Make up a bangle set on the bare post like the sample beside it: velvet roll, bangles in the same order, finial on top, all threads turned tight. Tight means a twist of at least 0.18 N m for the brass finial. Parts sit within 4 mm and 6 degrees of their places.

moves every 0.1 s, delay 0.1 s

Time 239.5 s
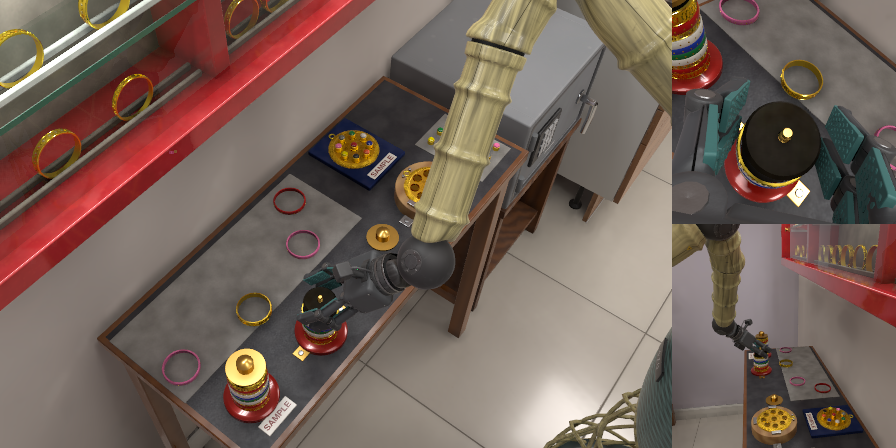C554 R494776409427568508511500599066e577648475

R500501499
R500501500500500500514
hold
hold
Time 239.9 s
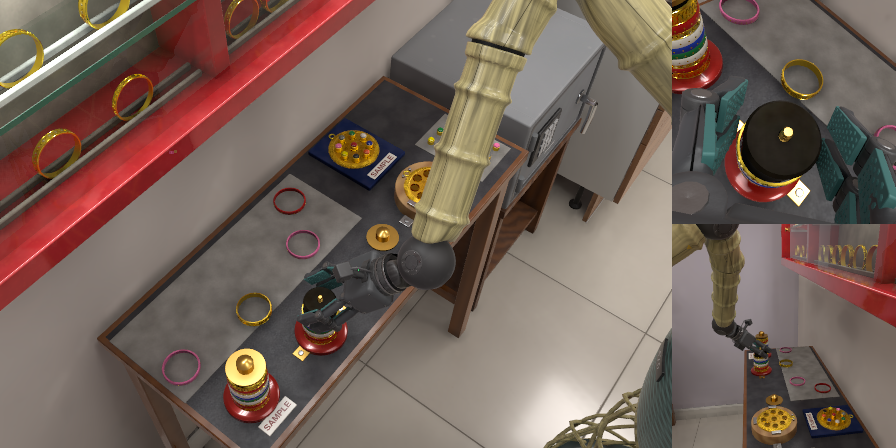C554 R494776409427568508511500599076e577648475

R500499499
R500498499
R500491500
R500482501
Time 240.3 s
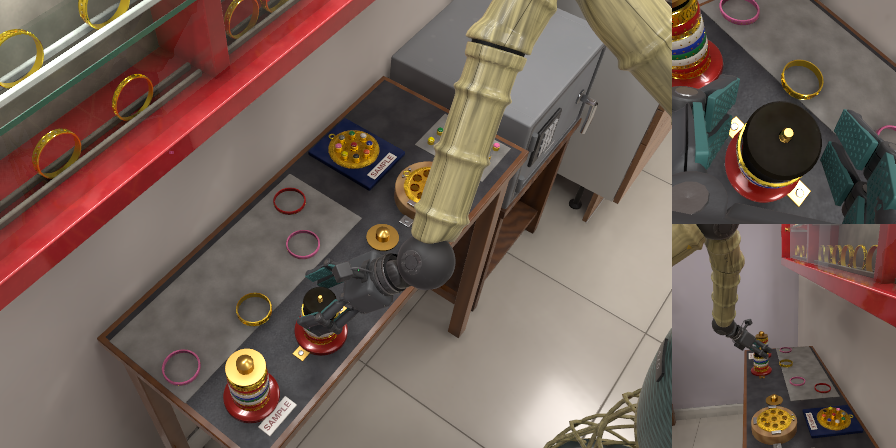C554 R494776409427568508511500599080e577648475

R499472508500501500500
R496470519500503500500e524474501
R493485534500503499500
R490502546500503498500
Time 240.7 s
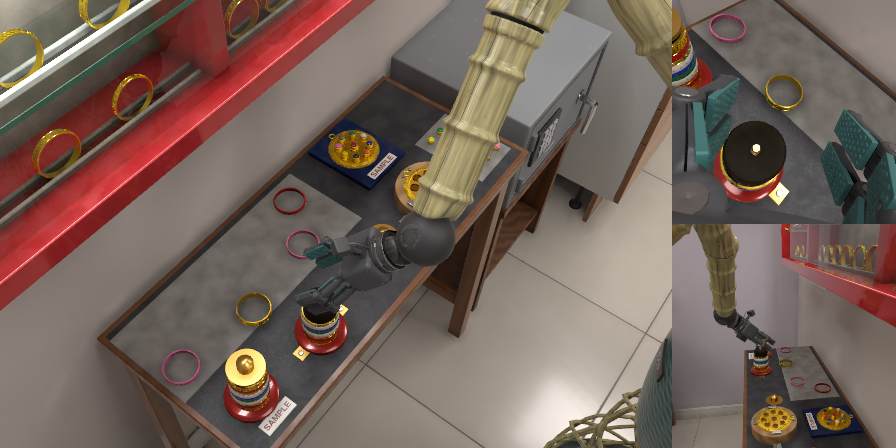C554 R493765415427568510513500599080e584640475

R487512553500504499500
R488515553500503499500
R489515551500503499500e509514523
R489515552500503500500e508514521
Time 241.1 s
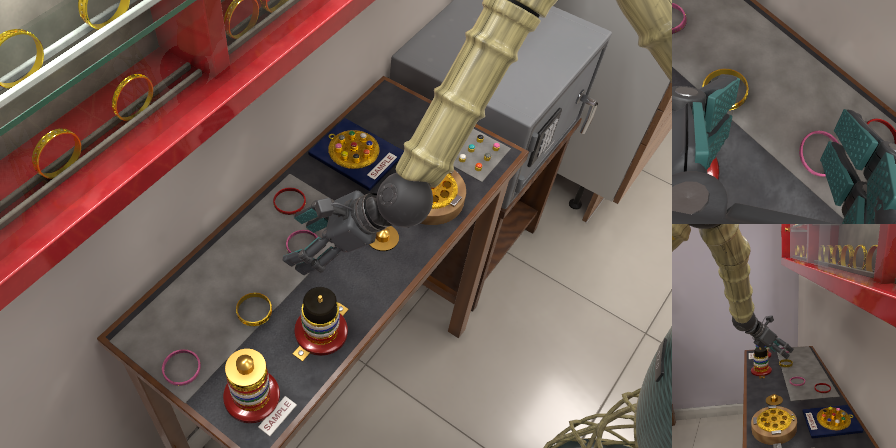C554 R487770437430570513518500598080e590643485

R489516552500503500500
R489516552500503499500
R488515551500503499500
R489515550500503499500
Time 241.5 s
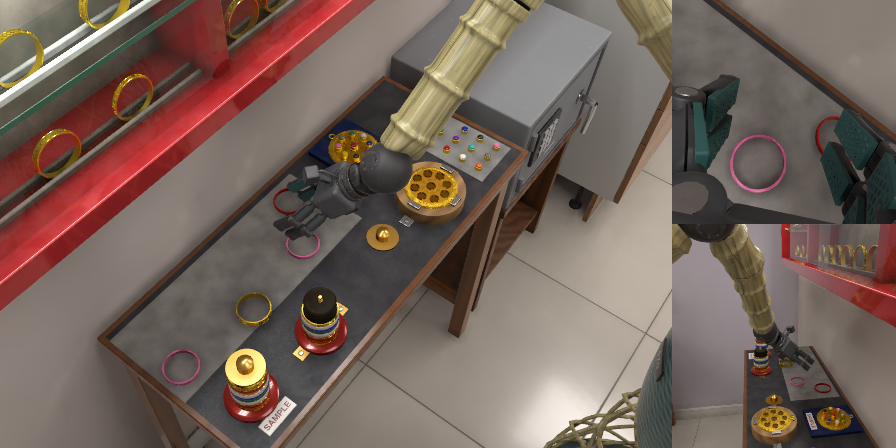C554 R481777461431571515522500598080e593650494

R490518547500503499500
R491520542500503500500e497517509
R493519527500503500500e496516507
R497515513e496514506
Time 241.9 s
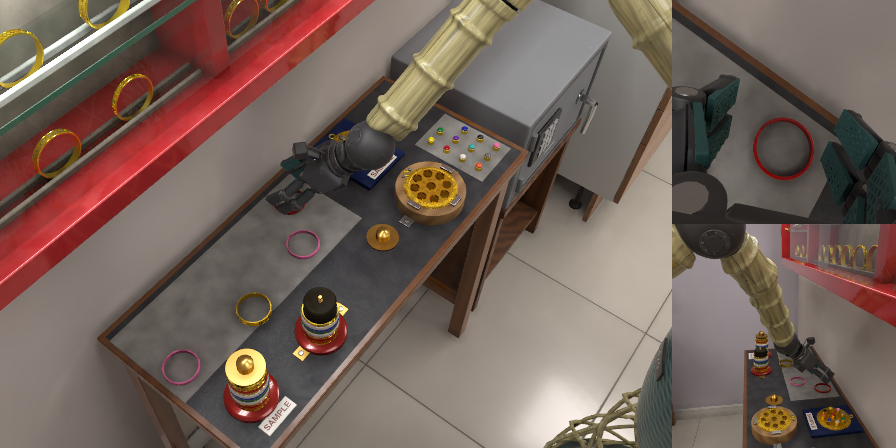C554 R476786480432571518526501597080e594657500

R499507504e498508503
hold
R501500499
hold
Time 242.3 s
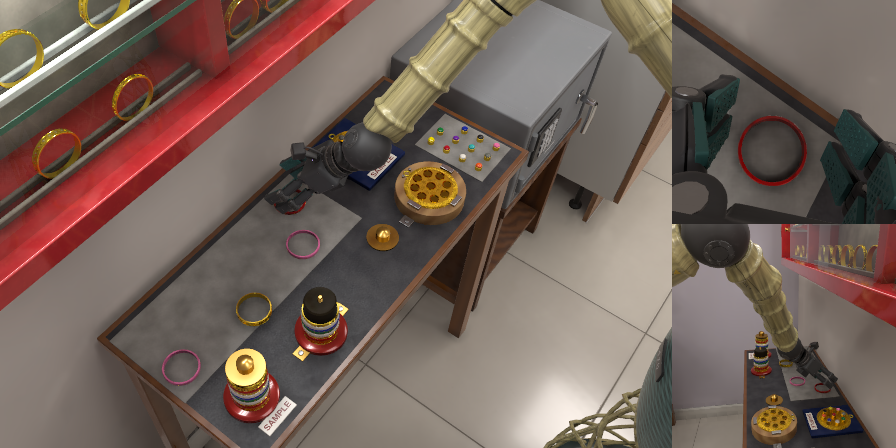C554 R476789482433571519527500596080e593661501

R500501500
R500505500
R500510499
R500513499
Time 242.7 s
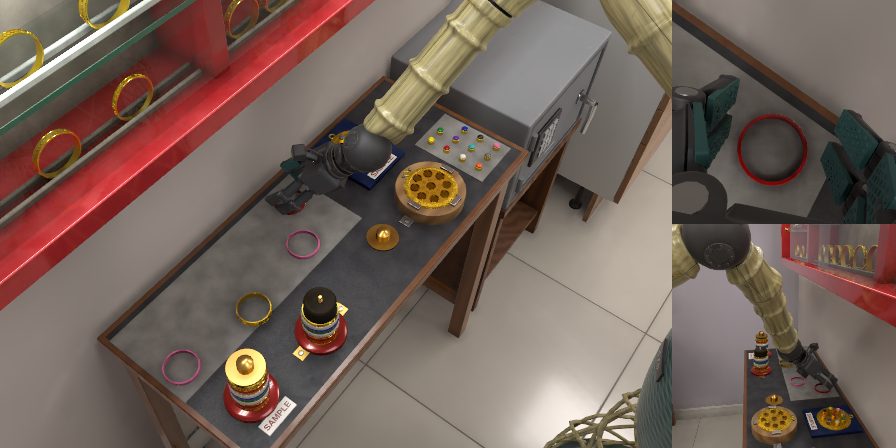C554 R476790482433571519527500596080e593662502

R500512500
R500506500
hold
R500500499
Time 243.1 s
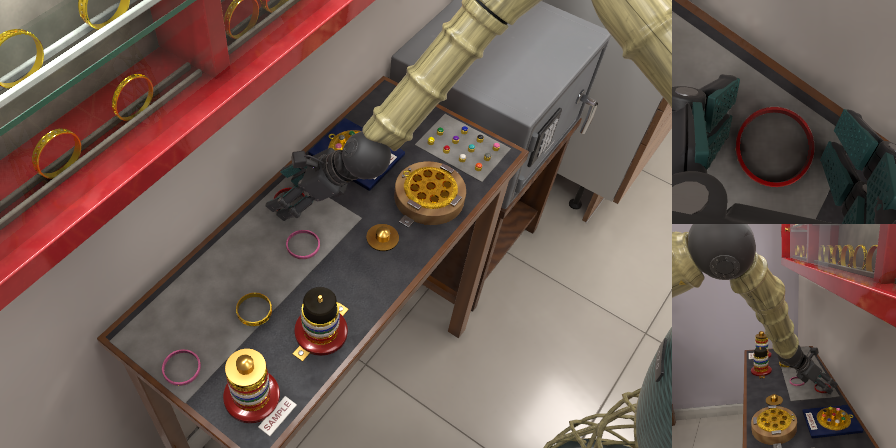C554 R476795483433571519527500596080e592666503

R500500499501500500483
hold
R500499500500500500500
hold
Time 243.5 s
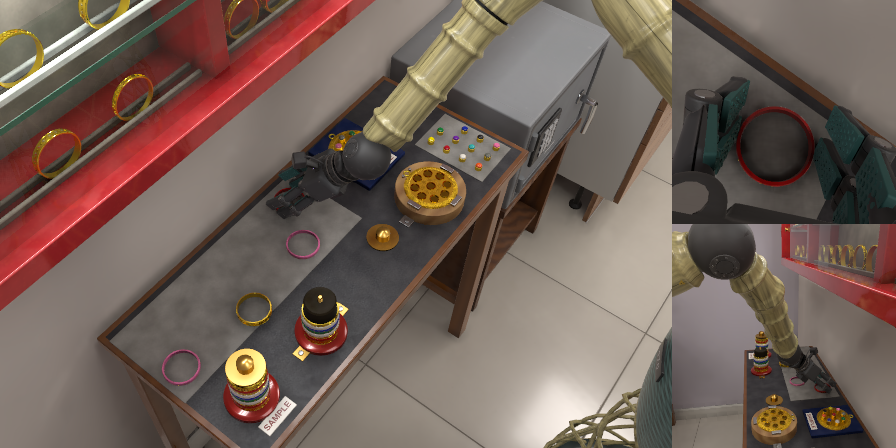C554 R476794482433571519527500596066e592666503

R500499500
R500492499500500500496
R501484495500499500500
R504479481500497500500
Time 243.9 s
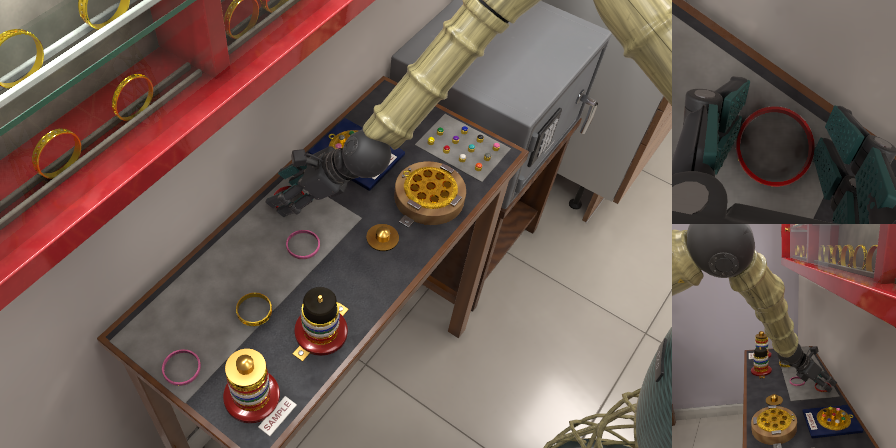C554 R476792482432571519527500596066e592665503

R507478466500495500500
R509479456500494500500e500477486
R510479453500494500500e498477483
R511479452500495499500e499479484
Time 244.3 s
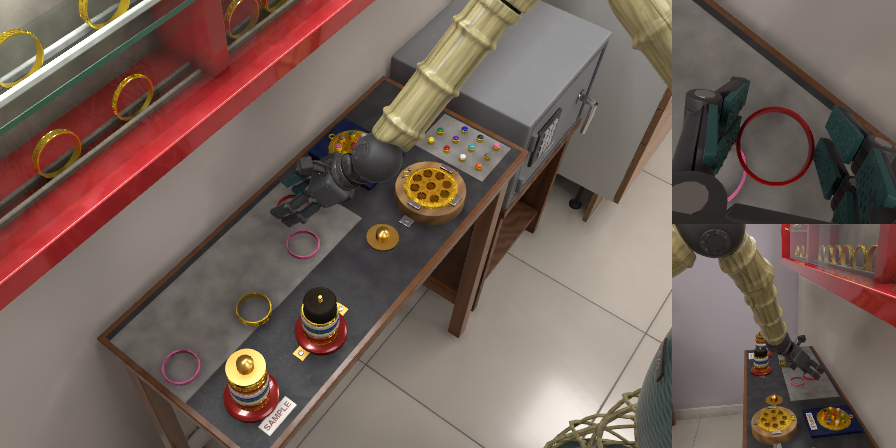C554 R480783467431571514519500598066e593656499

R511480452500494499500e499480484
R510479452500494500500e498480483
R510479451500494500500e498480482
R510479451500494500500e498480480
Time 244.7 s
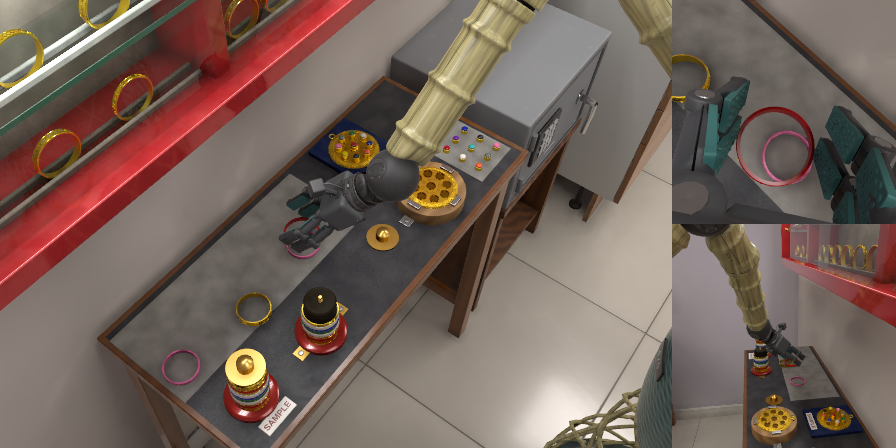C554 R485774446430571508511500599066e593647492

R510480452500494500500e498480479
R510480453500494500500e498480478
R510480452499494500500e498480477
R510483453499493500500e497483478
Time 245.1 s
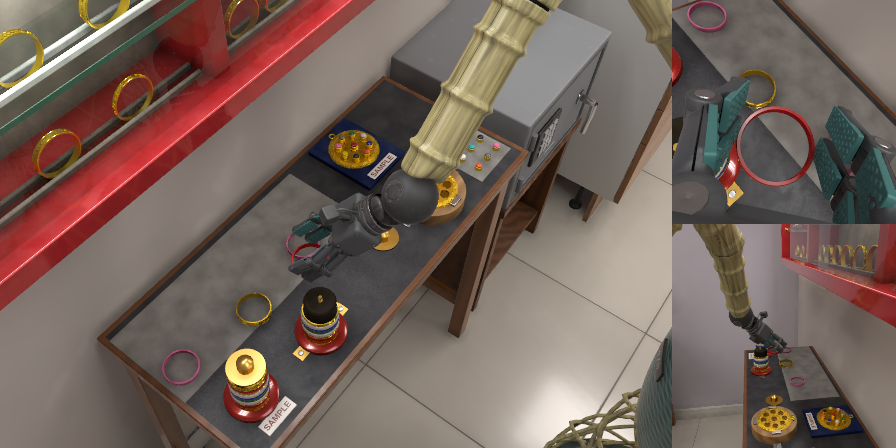C554 R490765424430571502502499600066e592638482

R509488458500493500500e496488482
R506498471500495500500e494498491
R503507486500497499500e493507500
R501507495e495507503
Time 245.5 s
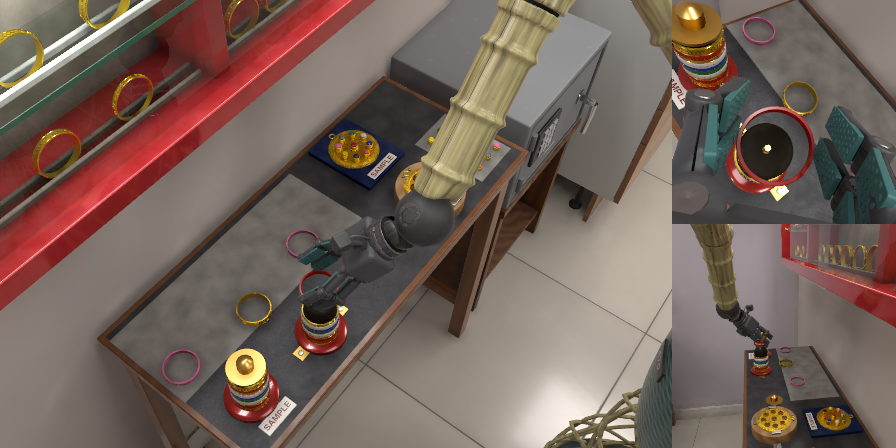C554 R494761409430571496494500600066e590633474

R500502499e498503502
Re500501501
hold
hold
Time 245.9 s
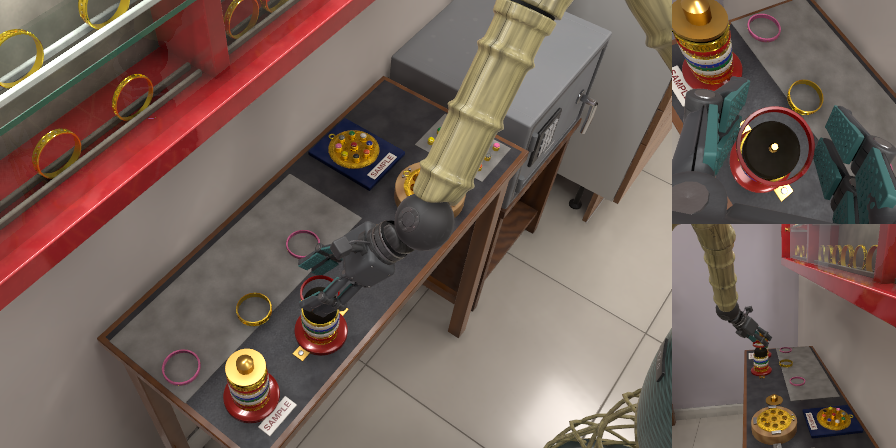C554 R494762408430572495493500600066e589635475

hold
R500500500
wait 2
R500507501e496506503
R500514500e492512505
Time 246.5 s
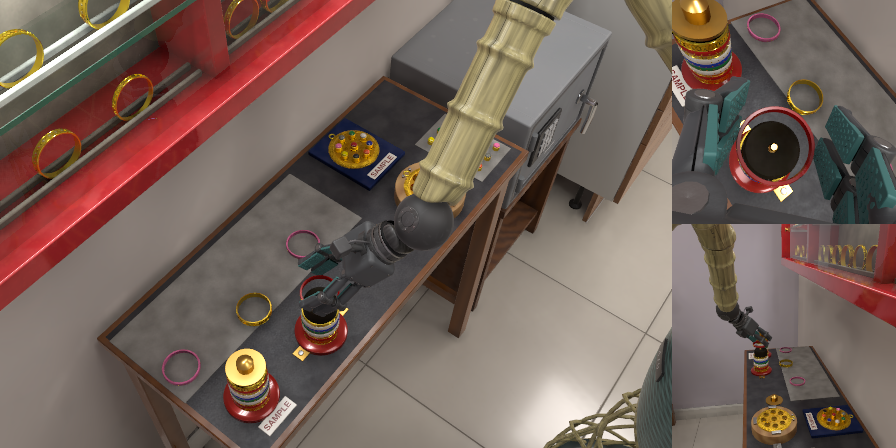C554 R494763408430572495493500600066e589635475

R500520500e489518507
R500522500500500501500e488519508
R500519500
R500515500
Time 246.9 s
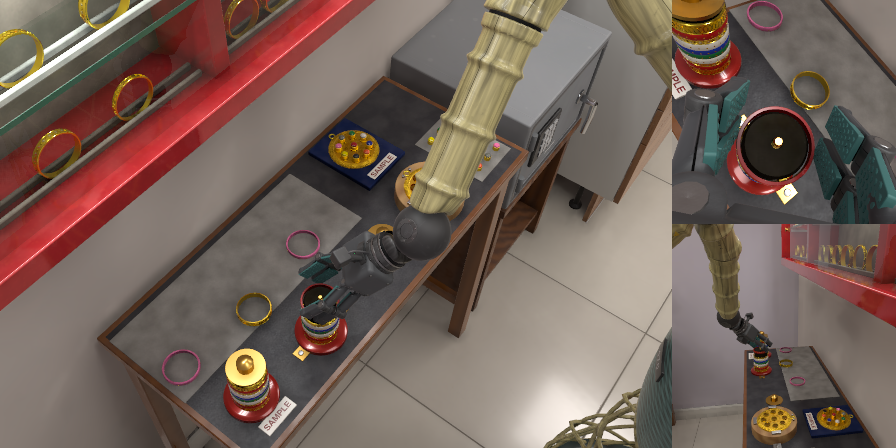C554 R494771409430571495493500600066e584642478

R500509500
hold
hold
R501501500500500499514
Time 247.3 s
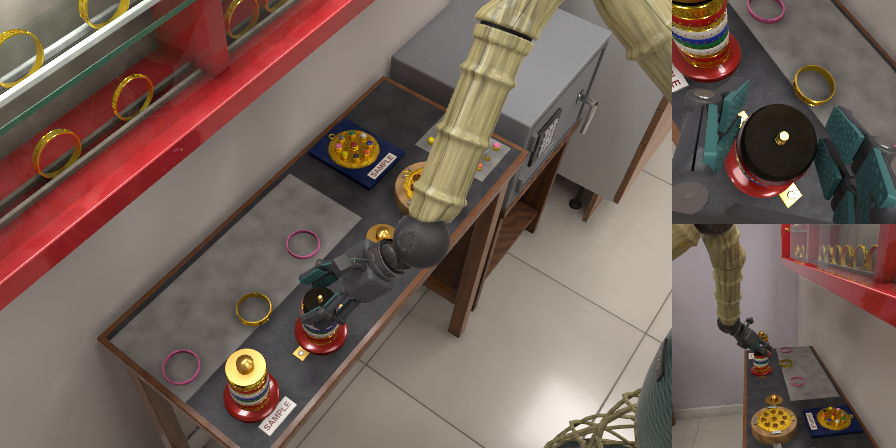C554 R494775409430571495493500600066e582646479

hold
hold
hold
R500495500
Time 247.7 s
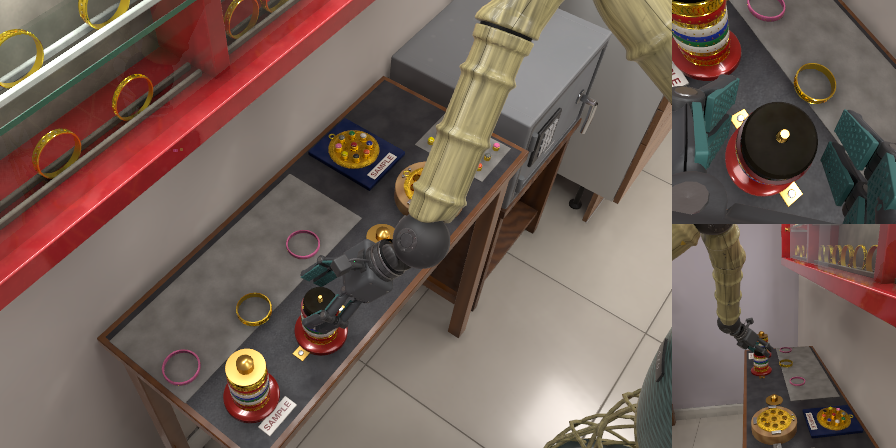C554 R494775409430572495493500600080e582646479

R500487499
R494483501500496500500
R482482505500491500500
R469492510500489500500
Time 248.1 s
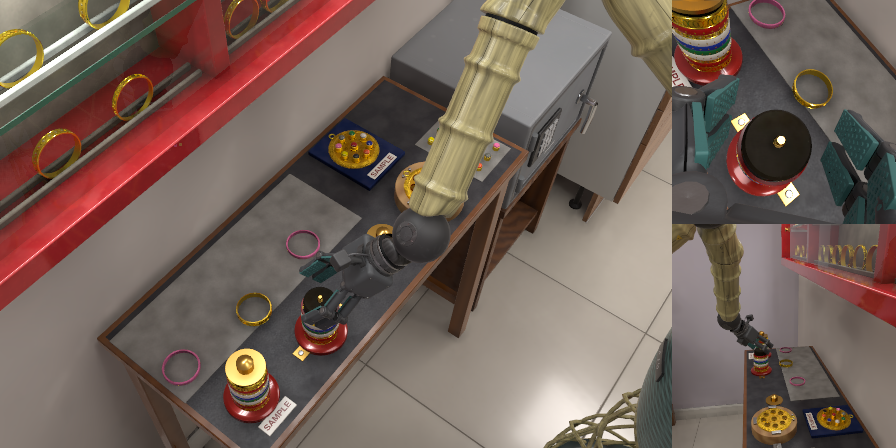C554 R493770409430572493490500600080e585642478

R459506513500488500500
R455516514500488500500
R454520514500487500500
R462525513500487500500
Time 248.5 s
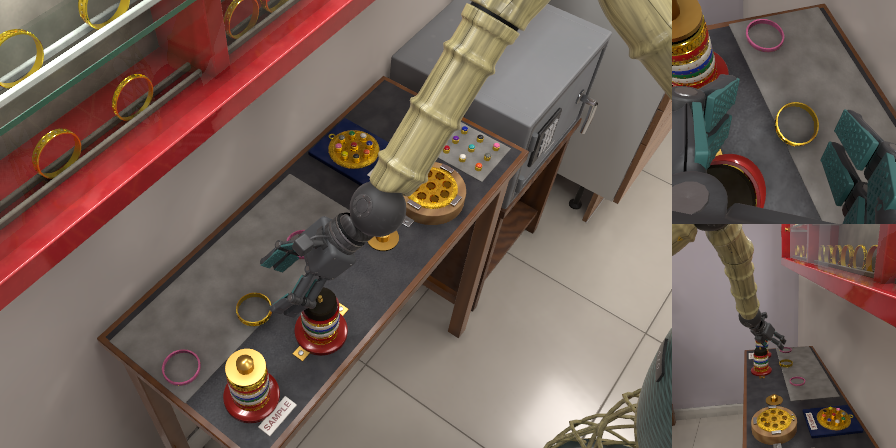C554 R476772414433572481473500596080e582645478

R474533508500488501500
R485534505500490501500
R494527502500494500500
R500515499500497500500
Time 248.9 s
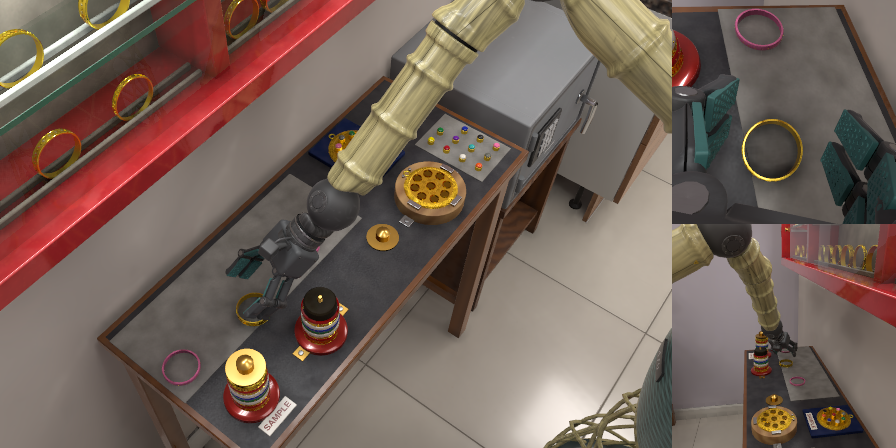C554 R463785418437572469456500590080e574659481

R501505498
hold
hold
hold
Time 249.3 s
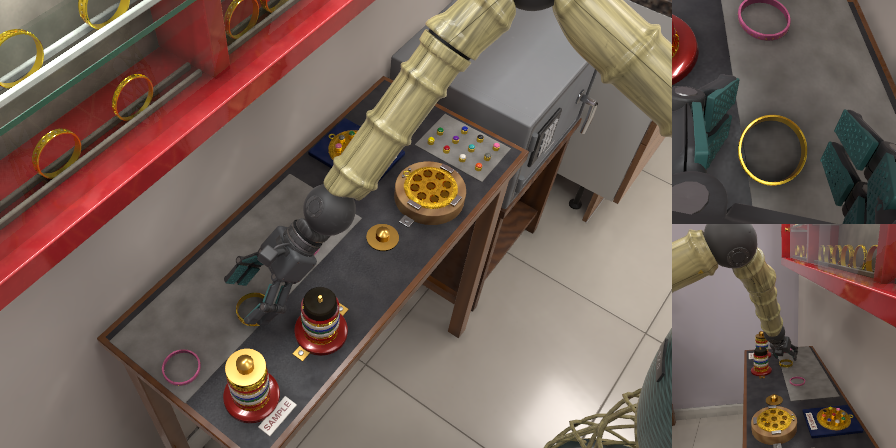C554 R463788418438572468454500589080e572663482

R501506500
R501512500
R500514501
R500512500
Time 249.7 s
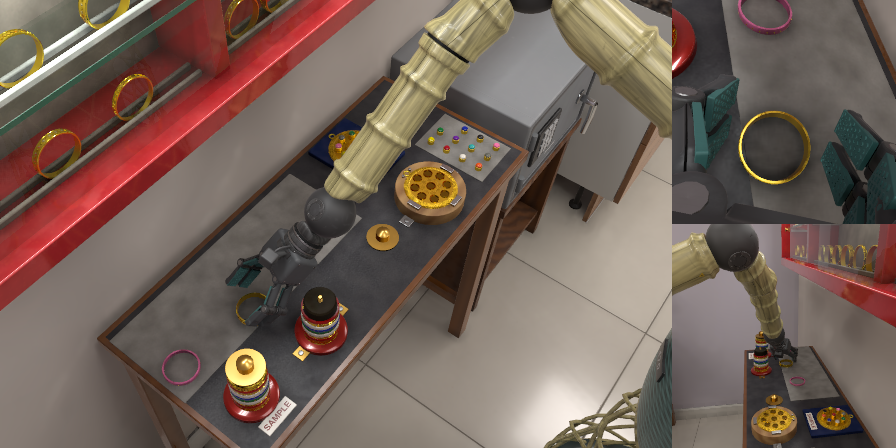C554 R463791418438572468454500589080e572666483

R500506499
hold
hold
R500500500500499500482
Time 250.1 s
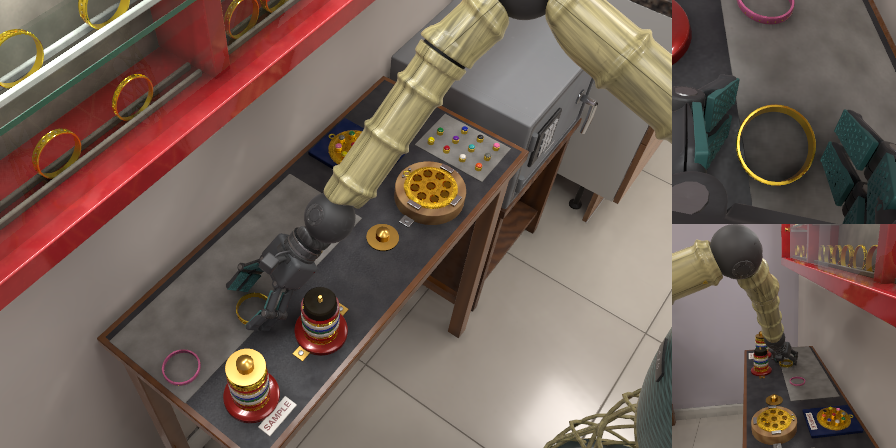C554 R463794418438572468454500589080e571669484

hold
hold
hold
R500499499
R500493499
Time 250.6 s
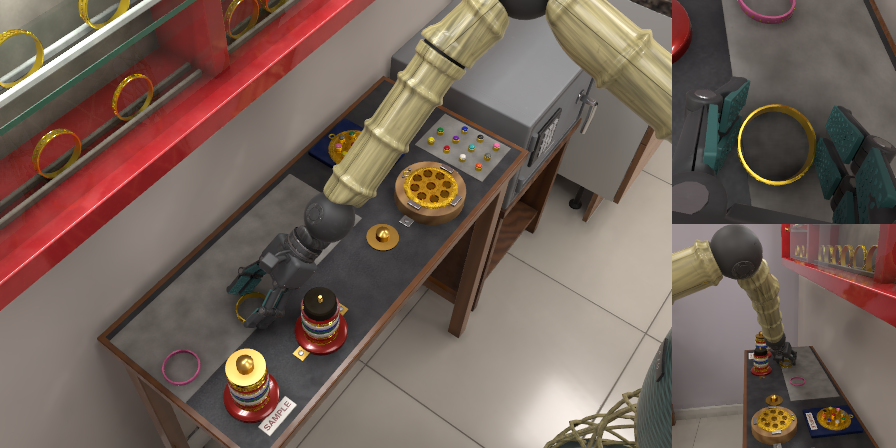C554 R463795418438572467453500588066e571669485

R500485500500501500500
R500473500500503500500
R502464499500505500500
R508459497500506500500e513458483
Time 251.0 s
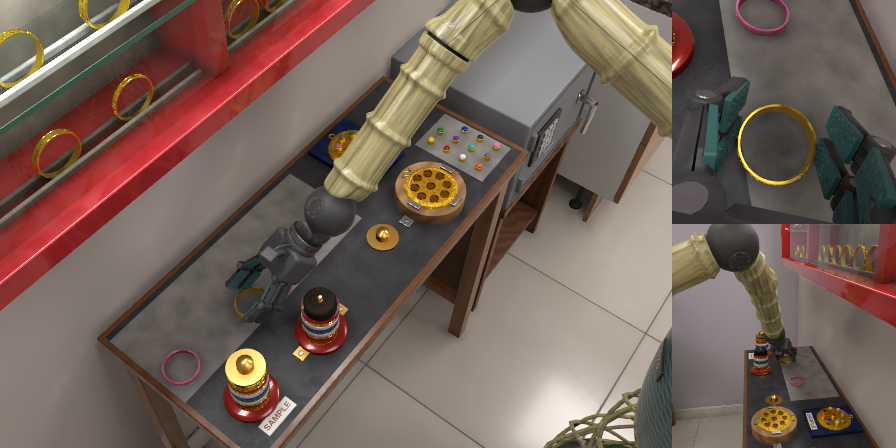C554 R463788418438571468455500589066e573663483

R514458495500507500500e517456483
R524464492500508500500e520460487
R534471489500509500500e522466492
R539476487500509500500e523472496
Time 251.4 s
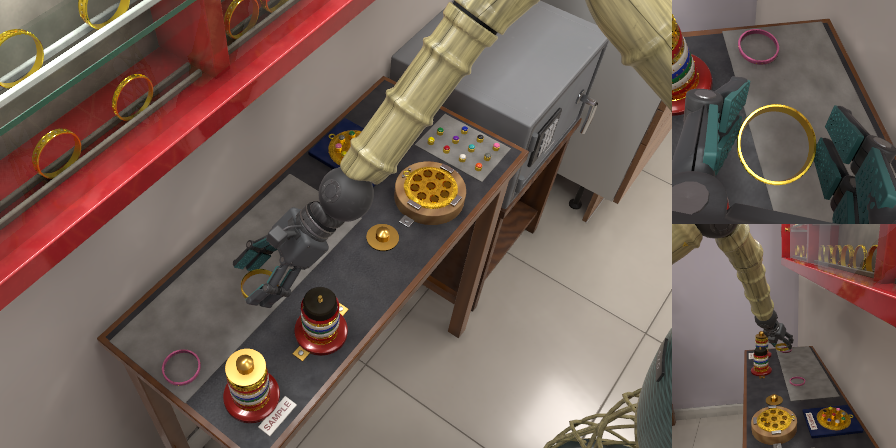C554 R470771416434571475465500594066e581645477

R540480486500508500500e521476497
R537486486500508499500e517482498
R533492488500508499500e512488499
R523501492500505500500e504496500
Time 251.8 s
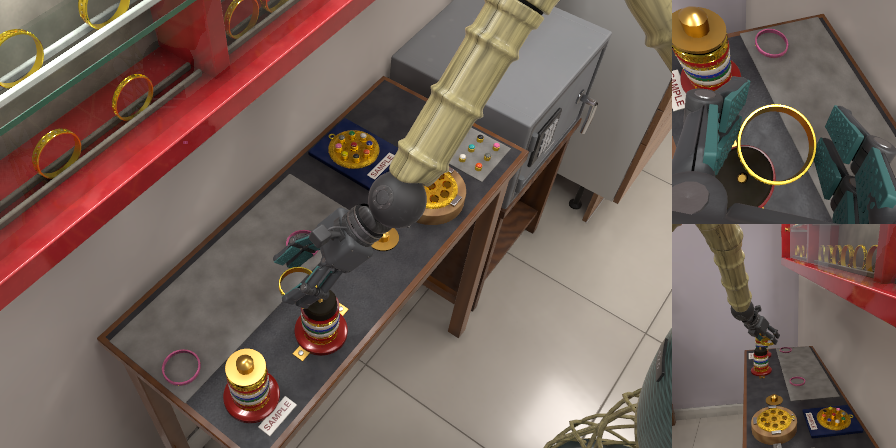C554 R487761410431571484477500597066e590635477

R512505495500503500500e499503502
R505506498e497504502
Re499502501
hold
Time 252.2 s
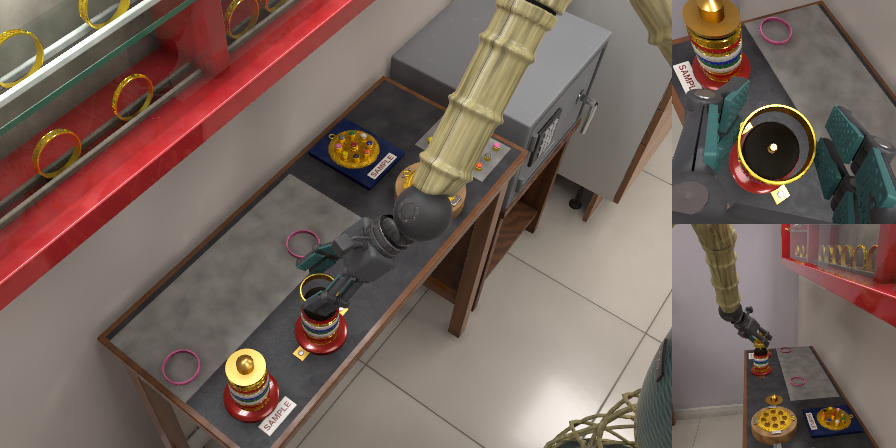C554 R494763408431571488483500599066e591635477

hold
R500505499
R500512499
R500517500
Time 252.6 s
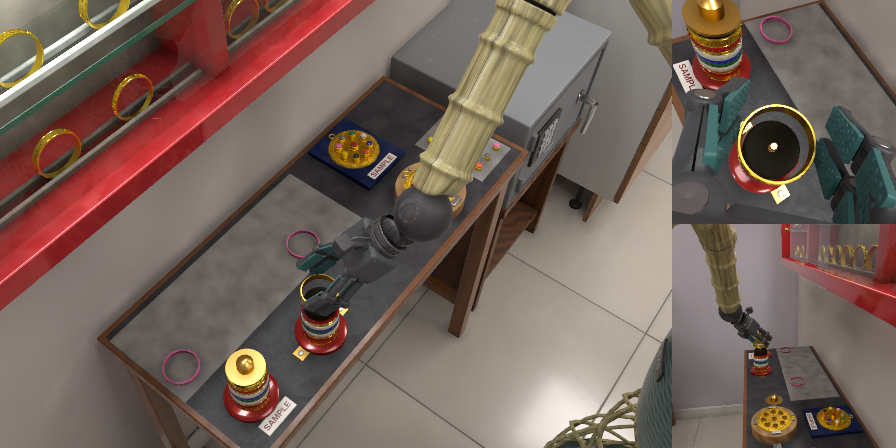C554 R494763408431571488483500599066e590636477

R500518501
R500516500
R500512499
R501507499
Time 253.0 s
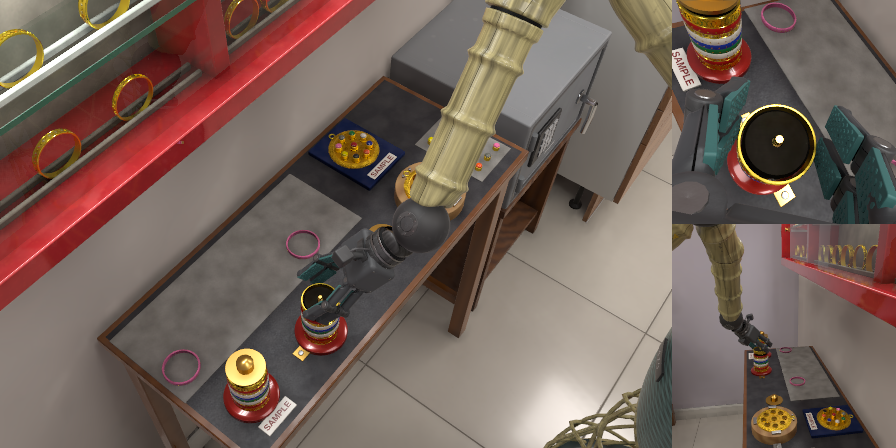C554 R494771408431571488483500599066e586643481

hold
hold
hold
R500500500500500500514
